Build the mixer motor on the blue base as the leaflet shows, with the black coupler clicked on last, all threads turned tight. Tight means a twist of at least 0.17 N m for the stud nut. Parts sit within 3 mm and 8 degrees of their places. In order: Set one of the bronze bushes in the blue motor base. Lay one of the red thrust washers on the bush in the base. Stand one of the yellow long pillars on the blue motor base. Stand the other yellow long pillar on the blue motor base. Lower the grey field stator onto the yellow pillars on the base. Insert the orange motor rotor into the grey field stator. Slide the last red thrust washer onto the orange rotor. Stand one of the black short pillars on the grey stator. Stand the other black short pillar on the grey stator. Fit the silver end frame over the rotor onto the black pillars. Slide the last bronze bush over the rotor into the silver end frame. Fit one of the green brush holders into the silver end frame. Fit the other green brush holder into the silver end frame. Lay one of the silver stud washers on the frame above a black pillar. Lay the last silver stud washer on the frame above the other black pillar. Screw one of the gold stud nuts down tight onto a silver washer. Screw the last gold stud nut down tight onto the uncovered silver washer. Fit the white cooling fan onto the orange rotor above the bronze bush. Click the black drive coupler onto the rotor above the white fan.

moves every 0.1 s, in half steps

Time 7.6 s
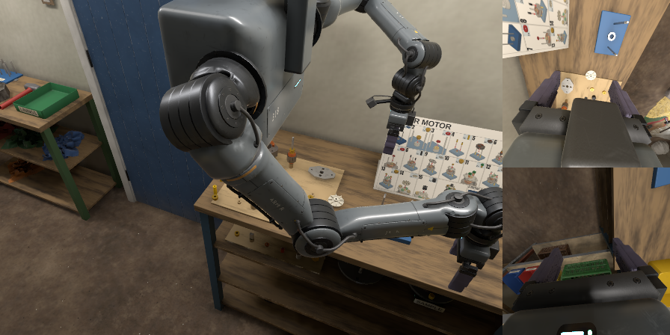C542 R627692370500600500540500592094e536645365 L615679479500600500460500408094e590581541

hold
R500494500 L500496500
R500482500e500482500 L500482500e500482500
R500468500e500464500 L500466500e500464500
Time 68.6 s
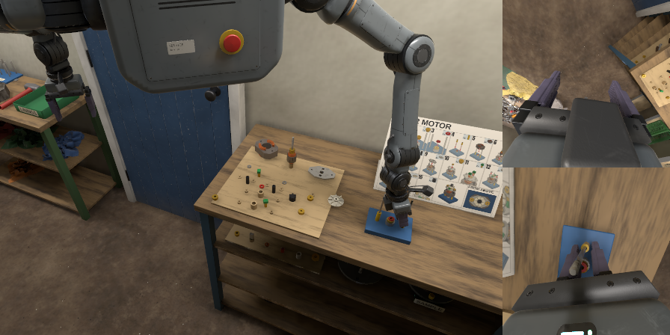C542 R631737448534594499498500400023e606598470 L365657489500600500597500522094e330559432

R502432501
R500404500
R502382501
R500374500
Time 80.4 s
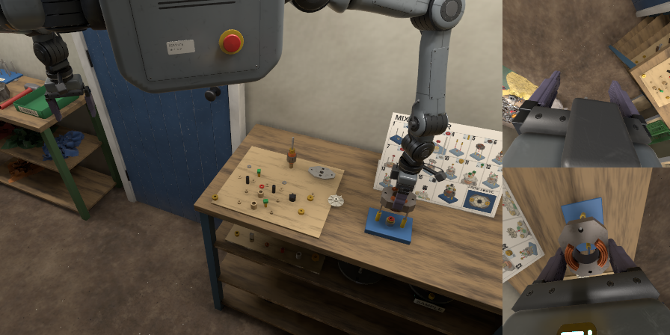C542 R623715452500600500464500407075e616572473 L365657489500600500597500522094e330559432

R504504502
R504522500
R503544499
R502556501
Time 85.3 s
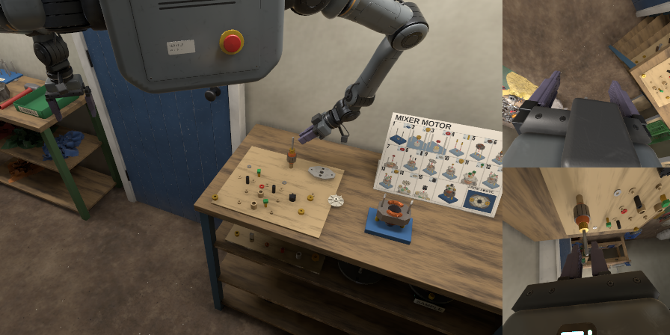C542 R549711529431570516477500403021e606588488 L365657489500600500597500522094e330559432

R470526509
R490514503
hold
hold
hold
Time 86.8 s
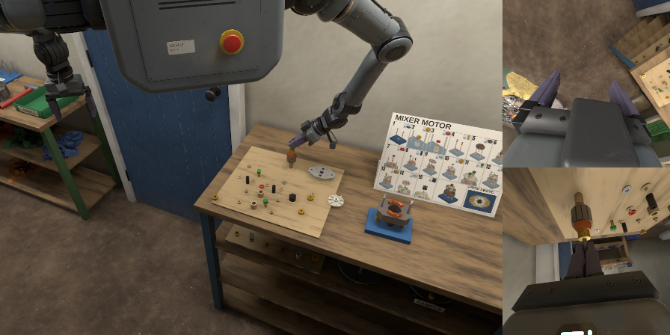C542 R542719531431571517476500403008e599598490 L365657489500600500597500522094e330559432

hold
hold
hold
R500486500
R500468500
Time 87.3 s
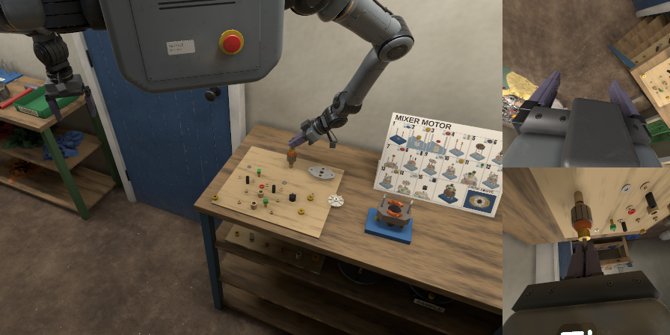C542 R542718531432571517476500403007e600597490 L365657489500600500597500522094e330559432

R502438501500498500500
R506412496
R519402484501492498500
R533406468501486498500
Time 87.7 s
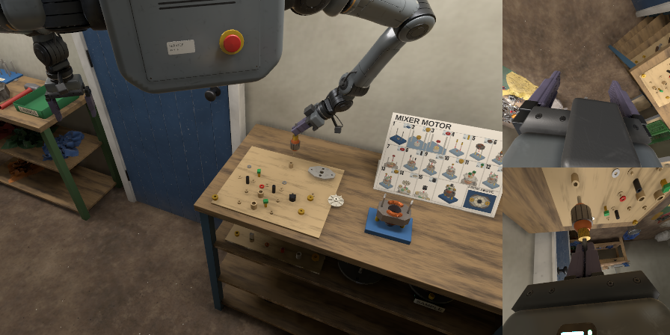C542 R545699529432572514480501402007e609583488 L365657489500600500597500522094e330559432

R554418447500478496500
R573432428500472494500
R583450417500470496500
R588468411500470496500
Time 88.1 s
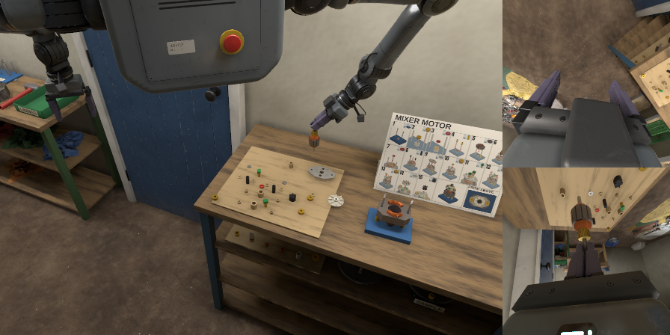C542 R561686512434575500501501400007e616564481 L365657489500600500597500522094e330559432

R591482410500470496500
R592490408499470497500
R594494409498470499500
R594498409498470499500
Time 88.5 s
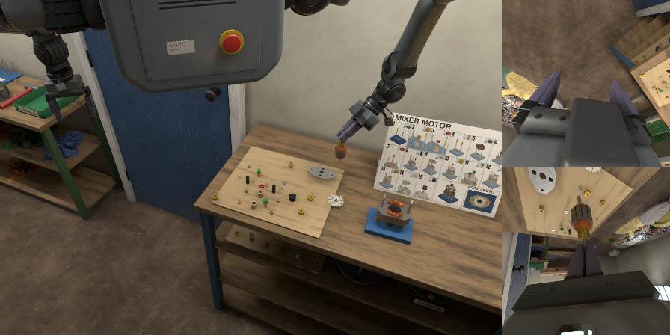C542 R581684491437576485524500403007e618555477 L365657489500600500597500522094e330559432

R594500409498470499500
R594500407497472501500
R595498409497472503500
R593498410497470503500
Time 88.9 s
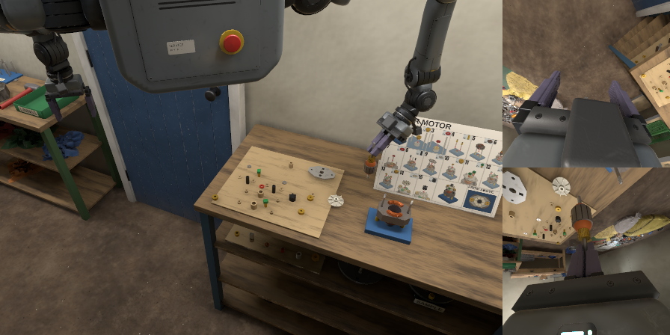C542 R602684471441575470545499411007e618555476 L365657489500600500597500522094e330559432

R591498410498470506500
R587500415497474507500
R572512430496478505500
R551526450497484503500
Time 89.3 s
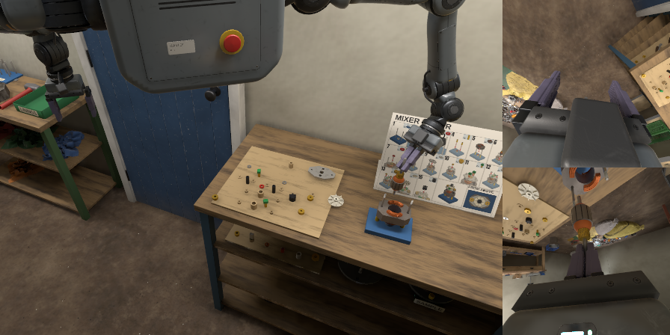C542 R619686453444571457560500420007e617563477 L365657489500600500597500522094e330559432

R527532472499490502500
R511530489
R503518499
hold
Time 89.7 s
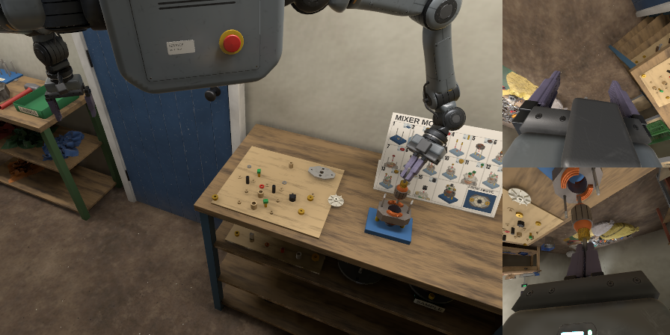C542 R621691451445571456563500422007e616572477 L365657489500600500597500522094e330559432

hold
hold
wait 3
R502510501
R502526501
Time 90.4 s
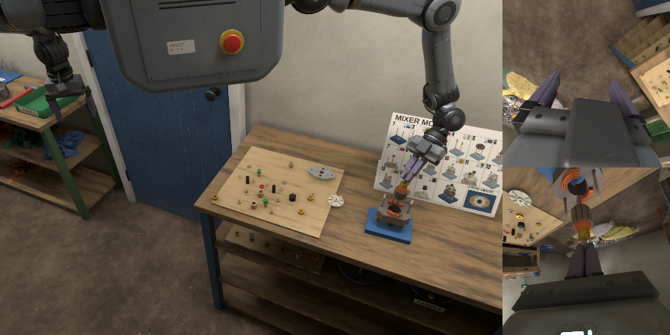C542 R622693451445571456563500422007e615573477 L365657489500600500597500522094e330559432

R500546500e484550508
R502556501
R500546504
R501528498
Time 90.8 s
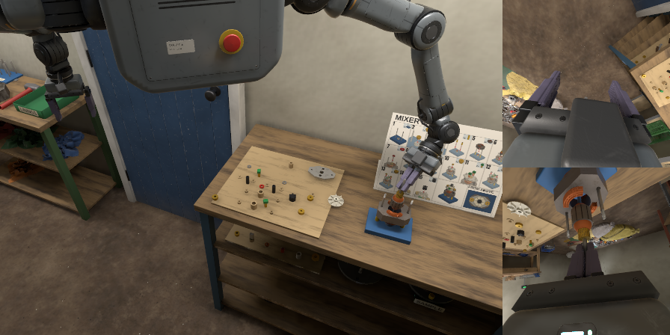C542 R621704451445571456563500422007e611585478 L365657489500600500597500522094e330559432

R503510499500500500500
hold
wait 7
R502498501
hold
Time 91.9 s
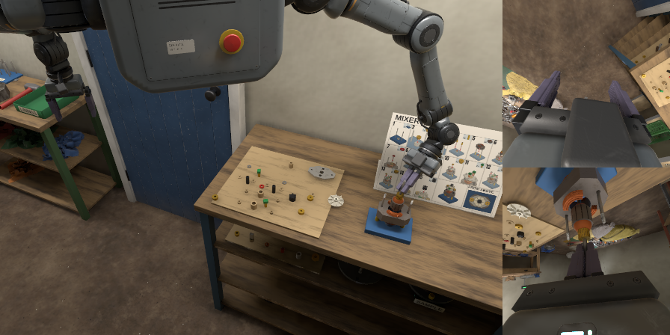C542 R622704451445571456563500422007e610587477 L365657489500600500597500522094e330559432

R502498501
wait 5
R502508501
R500518500
R499522497
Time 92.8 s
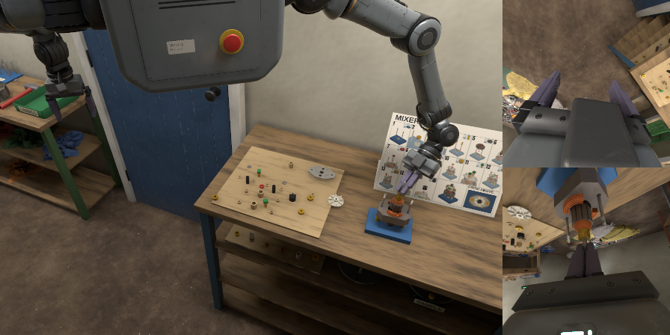C542 R622707451445571456563500422007e609590477 L365657489500600500597500522094e330559432

R503522499
R502520501
R499518502
R500510500
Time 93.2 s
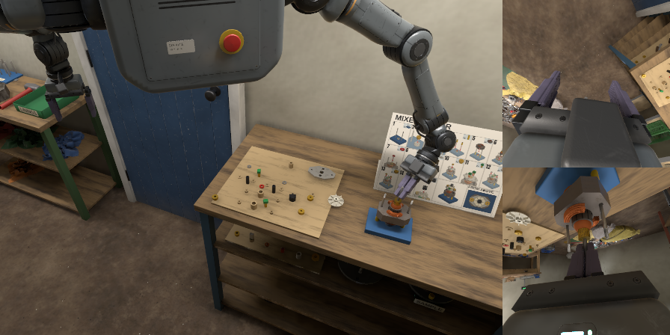C542 R622711451445570456563500422007e606596476 L365657489500600500597500522094e330559432

hold
hold
R500500500
R502496501
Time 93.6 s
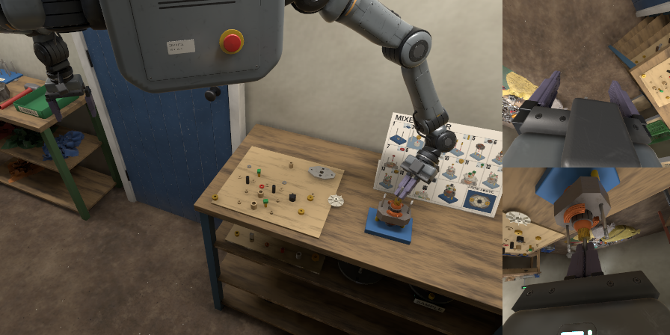C542 R622711451445570456563500422007e606596476 L365657489500600500597500522094e330559432

hold
R502500501
R500504500
R501504498
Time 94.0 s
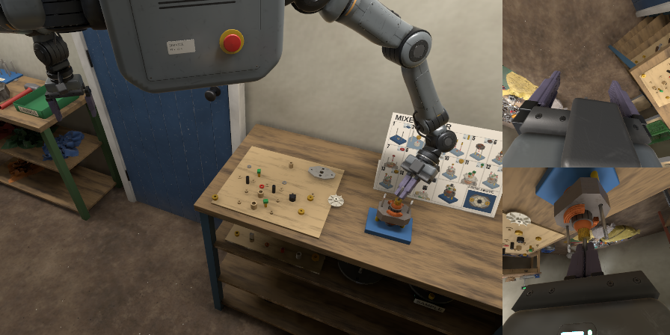C542 R622711451445570456563500422007e606596476 L365657489500600500597500522094e330559432

hold
hold
hold
R500500500
R501496498
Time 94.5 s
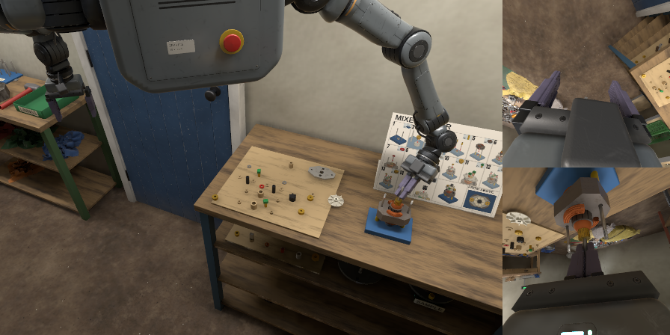C542 R622711451445571456563500422007e606596476 L365657489500600500597500522094e330559432

R501498498
R503500499
R502502501
R500504500
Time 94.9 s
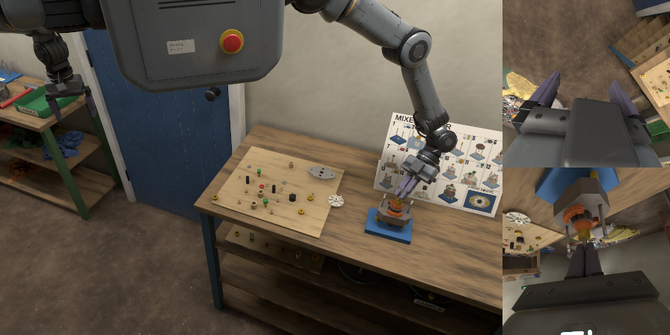C542 R622711451444570456563500422007e605597476 L365657489500600500597500522094e330559432

hold
R500506500
hold
hold
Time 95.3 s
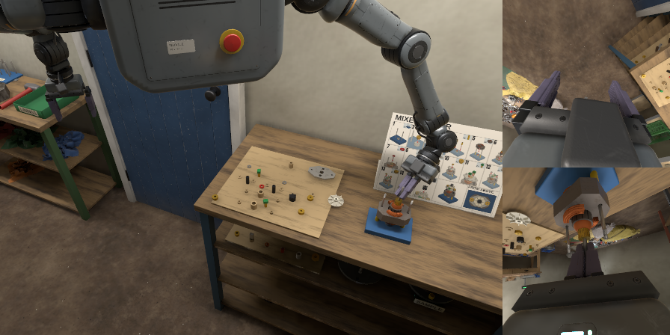C542 R622711451444570456563500422007e605597476 L365657489500600500597500522094e330559432

R497500501
R497496503
hold
R499500502
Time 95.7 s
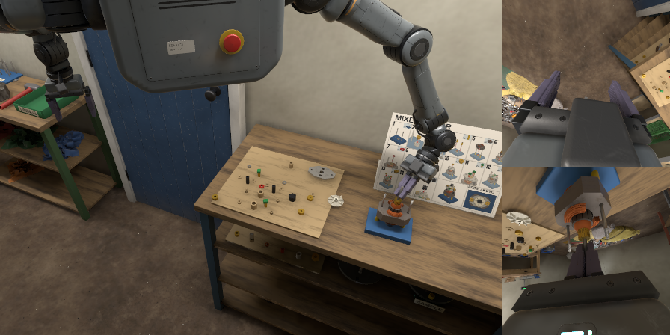C542 R622711451445571456563500422007e606595476 L365657489500600500597500522094e330559432

R502504501
R500504500
hold
hold
R499500497
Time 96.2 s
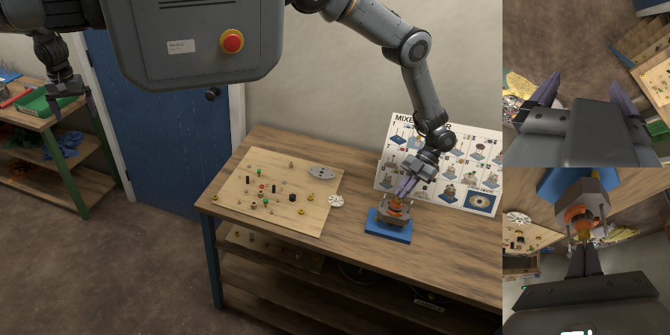C542 R622711451444570456563500422007e605597476 L365657489500600500597500522094e330559432

R497496497
hold
R501500498
R503504499
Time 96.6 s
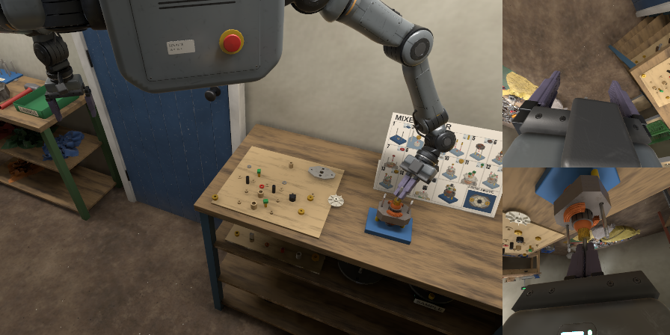C542 R621711451445571456563500422007e606596476 L365657489500600500597500522094e330559432

R503504499
hold
R502498501
hold
hold
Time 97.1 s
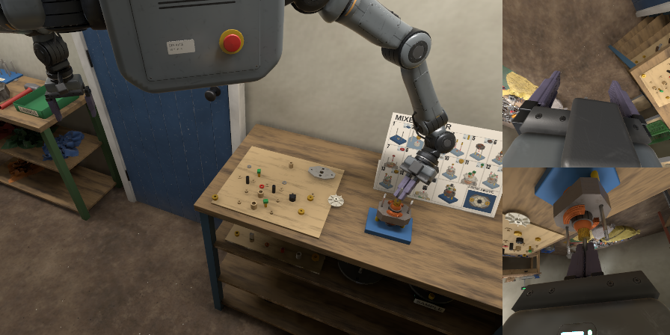C542 R622712450445571456563500422007e605597476 L365657489500600500597500522094e330559432

R502504501
R501510503
R499512502
R500510500
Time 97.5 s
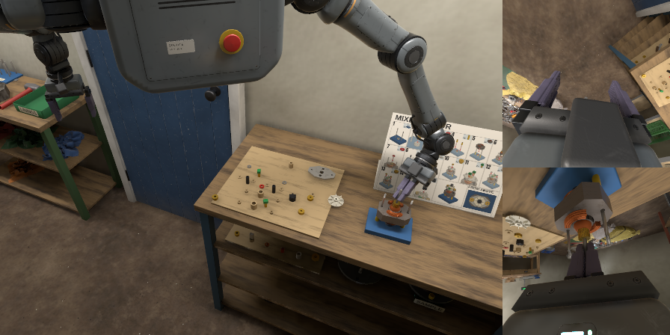C542 R622714451445571456563500422007e603600475 L365657489500600500597500522094e330559432

R502508501
R502506501
hold
hold
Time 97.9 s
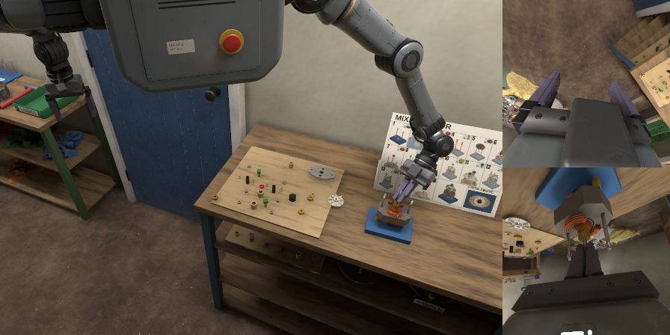C542 R622716451445571456563500422007e602603475 L365657489500600500597500522094e330559432

hold
R500500500500500500510
hold
hold
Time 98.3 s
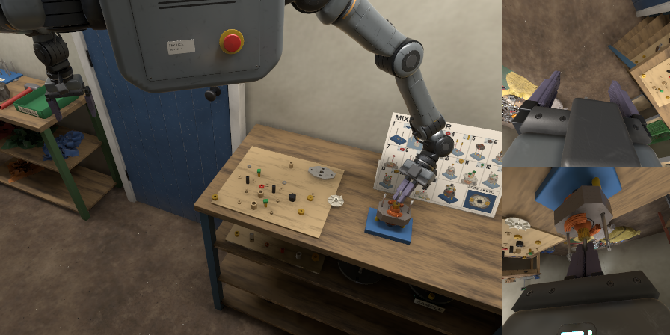C542 R622716451445571456563500422007e602603475 L365657489500600500597500522094e330559432

hold
hold
hold
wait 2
R500486500
